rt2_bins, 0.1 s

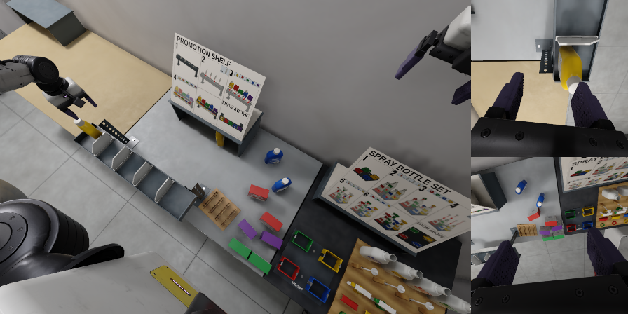R 629 -123 1519, 0 0 -100, 0 -100 0, 94. L 237 735 1206, -1 -6 -100, -98 18 0, 66. Base. Head 34 69. Camera 206 32 1799, 30 20 -93, 57 -82 0

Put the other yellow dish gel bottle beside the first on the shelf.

0 128 128 128 128 128 128 0 135 124 126 126 128 113 75 128 128 128 128 128
